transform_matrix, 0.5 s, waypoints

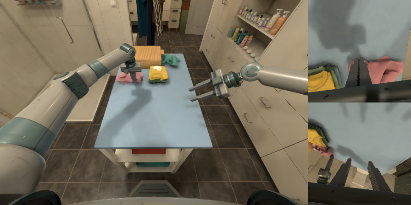R 572 -205 179, 18 71 -68, -97 0 -26, 50. L 824 145 66, 23 0 -97, 0 100 0, 2. Base. Head 0 50. Camera 133 -2 639, 64 0 -77, 0 -100 0
right matrix: 0.189 -0.965 0.182 0.572 -0.705 -0.004 0.709 -0.205 -0.683 -0.262 -0.681 0.179; gripper: 0.050
left matrix: -0.974 -0.001 0.228 0.824 -0.001 1.000 0.001 0.145 -0.228 0.000 -0.974 0.066; gripper: 0.002
base: 0.000 0.000 0.000
head: 0.000 0.872

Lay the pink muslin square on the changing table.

right matrix: 0.188 -0.965 0.182 0.573 -0.705 -0.004 0.709 -0.205 -0.684 -0.262 -0.681 0.178
left matrix: -0.862 0.335 0.380 0.785 0.365 0.931 0.008 0.156 -0.351 0.145 -0.925 0.268; gripper: 0.000
head: -0.002 0.871
